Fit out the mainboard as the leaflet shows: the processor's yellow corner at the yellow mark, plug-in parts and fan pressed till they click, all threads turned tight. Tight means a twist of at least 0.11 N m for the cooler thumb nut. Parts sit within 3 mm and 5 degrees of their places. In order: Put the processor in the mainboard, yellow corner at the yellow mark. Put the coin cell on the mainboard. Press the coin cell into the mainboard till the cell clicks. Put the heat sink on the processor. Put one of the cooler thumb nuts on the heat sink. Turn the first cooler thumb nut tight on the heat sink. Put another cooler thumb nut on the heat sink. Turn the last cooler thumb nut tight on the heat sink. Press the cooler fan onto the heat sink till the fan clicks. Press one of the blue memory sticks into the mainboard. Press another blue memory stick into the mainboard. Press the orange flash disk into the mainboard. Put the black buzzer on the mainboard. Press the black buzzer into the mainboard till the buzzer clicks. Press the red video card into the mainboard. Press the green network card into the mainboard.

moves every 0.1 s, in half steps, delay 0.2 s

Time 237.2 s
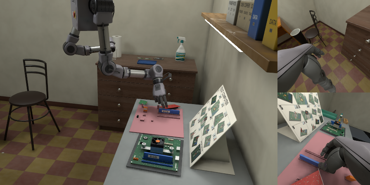C522 R555657599534594499485504401021t514529624i522565625m505564625r489540566l473538559e463601609 L447640756535592516589473463096t515512623i526395624m505394625r484394622l460398603e386594693

R513522499
R506516500
R504510501
hold
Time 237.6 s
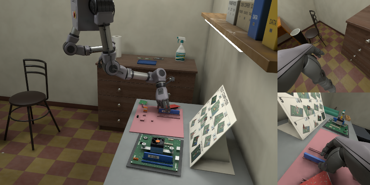C522 R560663599534594501484507402021t514529624i522565625m505564625r489540566l473538559e469600609 L447640756535592516589473463096t515512623i526395624m505394625r484394622l460398603e386594693

hold
R500500500
hold
Rt501502500m500498500
Rt501505500i500496500m500495500
Rm500495500
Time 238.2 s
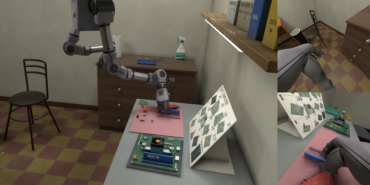C522 R560664599534594501484507402021t514529624i522565625m505564625r489540566l473538559e469600609 L447640756535592516589473463096t515512623i526395624m505394625r484394622l460398603e386594693

Rt500505500m500495500
Rt500504500i500496500m500495500
Rt500504500i500496500m500495500
Rt500504500i500496500m500494500
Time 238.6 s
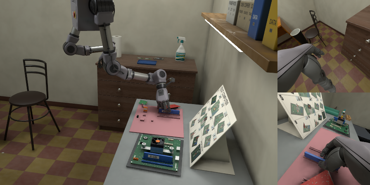C522 R560664599534594501484507402011t515534624i522561625m505559626r489540566l473538559e469600609 L447640756535592516589473463096t515512623i526395624m505394625r484394622l460398603e386594693

Rt500499500i500496500m500497500
Ri500496500m500500499
Ri500496500m500500499
Ri500495500
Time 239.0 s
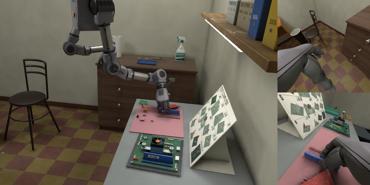C522 R560664599534594501484507401006t515535625i521556625m505555626r489540566l473538559e469600609 L447640756535592516589473463096t515512623i526395624m505394625r484394622l460398603e386594693

Rt500504499i500499500m500498499
Rt501510497i500498498m500496498r500500499l500500499
Rt501515495i500496497m500494497r500500497l500500497
Rt501515495i500494497m500493497
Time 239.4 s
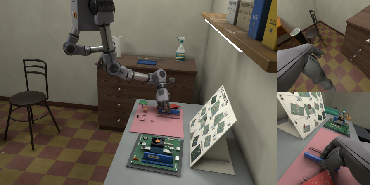C522 R560664599534594501484507402005t515534625i521554626m505555625r489540566l473538559e469600609 L447640756535592516589473463096t515512623i526395624m505394625r484394622l460398603e386594693

Rr500500497
Rr500500497l500500498
Rl500500498
Rr500500497l500500498
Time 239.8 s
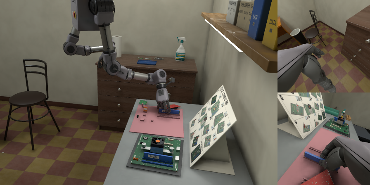C522 R560664599534594501484507401002t515537624i521555625m505554625r489540562l473538557e469600609 L447640756535592516589473463096t515512623i526395624m505394625r484394622l460398603e386594693

R500496500l500500498
R500480500r500501497l500501498
R498464493
R493460463
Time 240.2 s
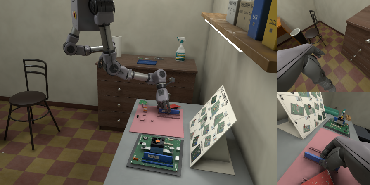C522 R560663599534594501484507401002t515537624i521555625m505555625r489540559l473538554e469600609 L447640756535592516589473463096t515512623i526395624m505394625r484394622l460398603e386594693

R484466426498500500500t502512496i499493498r500501498l500501498
R477474393498502500500
R474484382498502501500
R475488385498502501500
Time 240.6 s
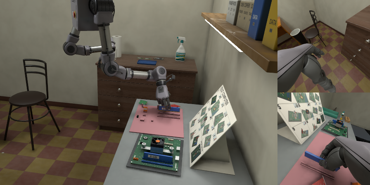C522 R558656589535594500484506401002t515537624i521555625m505554625r488542557l473539552e464601597 L447640756535592516589473463096t515512623i526395624m505394625r484394622l460398603e386594693

R476490391
R481492421498502500500
R488494450
R495498478
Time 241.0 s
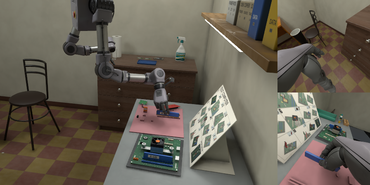C522 R553653566534594499483505402002t516537624i521555625m505554625r488542556l472539551e460597577 L447640756535592516589473463096t515512623i526395624m505394625r484394622l460398603e386594693

hold
hold
hold
hold
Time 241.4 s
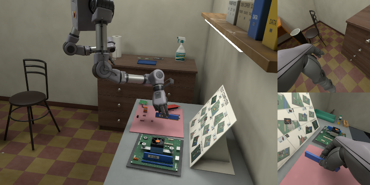C522 R552653561534594499482505402002t516537624i521555625m505554625r488542556l472539551e459596574 L447640756535592516589473463096t515512623i526395624m505394625r484394622l460398603e386594693

R506486483
R514472460
R527448424
R533436401498502501500
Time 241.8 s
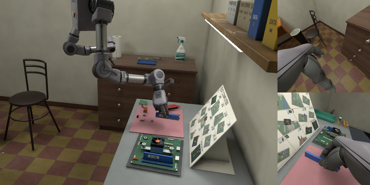C522 R553650558534594498482505402002t516537624i521555625m505554625r488542556l472539551e461594570 L447640756535592516589473463096t515512623i526395624m505394625r484394622l460398603e386594693

R531430384
R520442379
R503460375498502500500
R491474370
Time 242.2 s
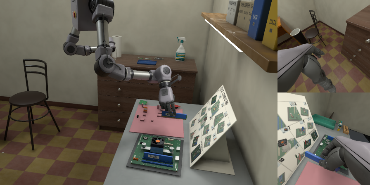C522 R558638536534594497481504402002t516537624i521555625m505554625r488542556l472539551e467578546 L447640756535592516589473463096t515512623i526395624m505394625r484394622l460398603e386594693

R478488367498502501500
R470498365498502501500
R460512372
R450524380498502500500
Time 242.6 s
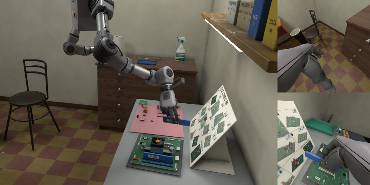C522 R554635508534594495480502402002t516537624i521555625m505554625r488542556l472539551e470553528 L447640756535592516589473463096t515512623i526395624m505394625r484394622l460398603e386594693

R436542387
R428556401498502501500
R421568412498502501500
R424572423
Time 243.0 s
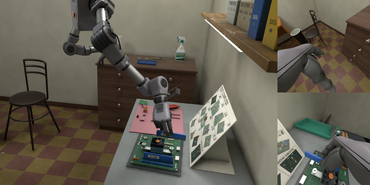C522 R543642485534594494479501402002t516537624i521555625m505554625r488542556l472539551e467548525 L447640756535592516589473463096t515512623i526395624m505394625r484394622l460398603e386594693

R449566450
R476554480498500500500t500512497i499492497r500501500l500501500
R496532499
hold
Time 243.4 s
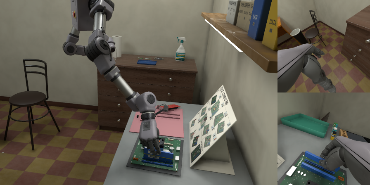C522 R532655473533594493478501402002t515537624i521554625m505554625r488542556l472539551e461562532 L447640756535592516589473463096t515512623i526395624m505394625r484394622l460398603e386594693

hold
hold
hold
hold
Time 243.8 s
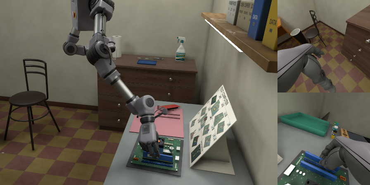C522 R532657474533594493478500402002t515537625i521554625m505554625r488543556l472540551e461564533 L447640756535592516589473463096t515512623i526395624m505394625r484394622l460398603e386594693

R500508500502498500500
R500514500504496501500
R500518500504496501500
R500518498
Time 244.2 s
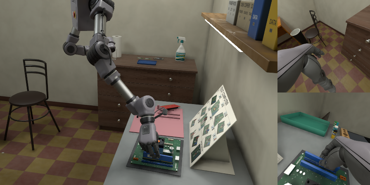C522 R531658474533594494480501402002t515537625i521554625m505554625r488543556l472540551e462565534 L447640756535592516589473463096t515512623i526395624m505394625r484394622l460398603e386594693

R498516500
R500510502
R500504500
hold
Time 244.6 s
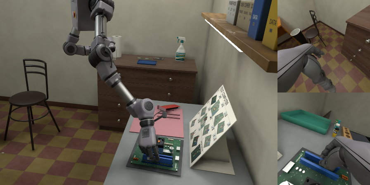C522 R531661474533594495481502402002t515537625i521554625m505554625r488543556l472540551e463568537 L447640756535592516589473463096t515512623i526395624m505394625r484394622l460398603e386594693

hold
Rt501513495
Rt502517493i499491496m500491495
R500504502t504529486i499485493m500486492r500499501l500500501
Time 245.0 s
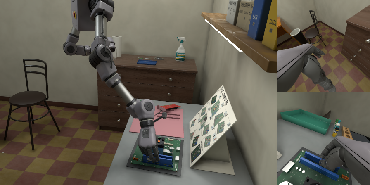C522 R531661474533594495480502402002t515537625i521554625m505554625r488543556l472540551e463569537 L447640756535592516589473463096t515512623i526395624m505394625r484394622l460398603e386594693

R498508501t506538478i498479489m500481488
R495512505
R492518506t506538479i498478489m500480488r500501499l500500499
R492518508
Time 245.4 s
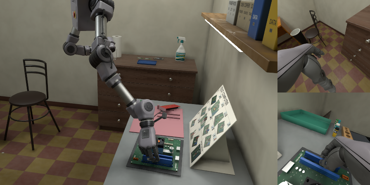C522 R531662474533594495481502402000t515538624i521554625m505553624r488542557l472540552e463570538 L447640756535592516589473463096t515512623i526395624m505394625r484394622l460398603e386594693

hold
hold
R489524510
R486532513
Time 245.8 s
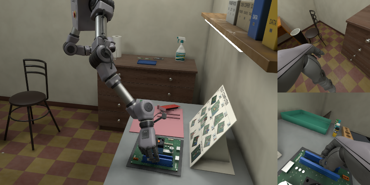C522 R531662474533594495481502402000t515538624i521554625m505553624r488543556l472540551e463570538 L447640756535592516589473463096t515512623i526395624m505394625r484394622l460398603e386594693

R483538516t506539477i498480490m500481489
R483540516
R483540516
hold
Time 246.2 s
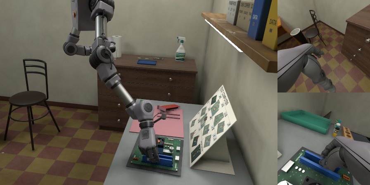C522 R531663474534594494481501402000t516538624i521553625m505552624r488543556l472540551e463571539 L448640755535592516589473463096t515512623i526395624m505394625r484394622l460398603e386594693

hold
R483534516
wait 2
R486526513
R489520512
R492514508
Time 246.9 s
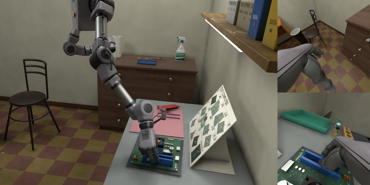C522 R531663474534594495481501402000t516538623i521553625m505553624r488543556l472540551e463571539 L448640755535592516589473463096t515512623i526395624m505394625r484394622l460398603e386594693

R495506505
R497500503
R502494500
hold
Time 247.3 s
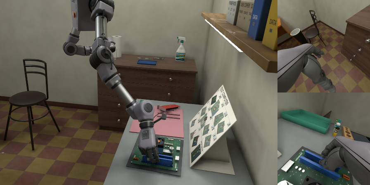C522 R531663474533594495481502402000t516538624i521553625m505553624r488543556l472540551e463571539 L447640756535592516589473463096t515512623i526395624m505394625r484394622l460398603e386594693

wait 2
Rt504531485i499485493m500485492
R500500500t501511497i500495498m500495498
Rt500499500i500501500m500501500
hold
Rt500500499i500501500m500501500
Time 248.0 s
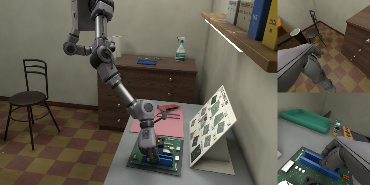C522 R531663474533594495480502402002t515536624i521554625m505553625r488543556l472540551e464570538 L447640756535592516589473463096t515512623i526395624m505394625r484394622l460398603e386594693

Rt500499500i500501500m500501500
Rt500497500i500503500m500503500
R502496500t500496500i500503500m500504500
R502480500t500495500i500503500m500503500
R503460505t500495500
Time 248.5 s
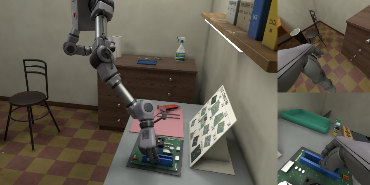C522 R531663474533594496480502402006t516536624i521557625m505557625r488543556l472540551e464570538 L447640756535592516589473463096t515512623i526395624m505394625r484394622l460398603e386594693

R511440521t500495500
R524430545500498502500t499500500i500501500m500501500r500498504l500499503
R540432580t500502500i500501500r500497506l500499504
R547442607i500501500m500501500r500497507l500499504
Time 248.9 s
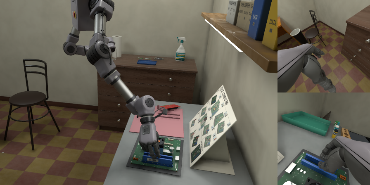C522 R533653477533594495481502402014t515530624i522559625m505559625r488543556l472540551e461557529 L447640756535592516589473463096t515512623i526395624m505394625r484394622l460398603e386594693

R541456626500498500500i500501500m500501500r500499506l500499505
R527468631500496500500r500500504
R509484636r500500503l500499504
R498494640500496502500
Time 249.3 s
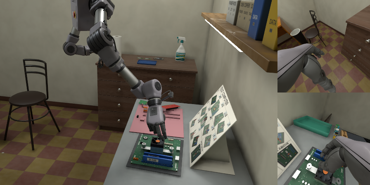C522 R541642499533594495482501402013t515533624i522560625m505560625r489540564l473538557e465547524 L447640756535592516589473463096t515512623i526395624m505394625r484394622l460398603e386594693

R491502644
R488504647500496500500t500500501
R481512640
R472518637500498500500
